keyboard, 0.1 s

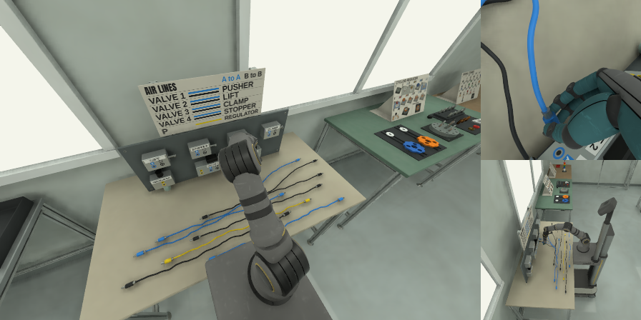R 5 650 572, 26 84 49, -80 46 -37, 9, tips 12 30 104, 19 51 105, 5 51 105. Base. Camera 760, 0 72 69, 100 0 0

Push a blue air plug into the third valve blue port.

> a2 f4 w3 x9
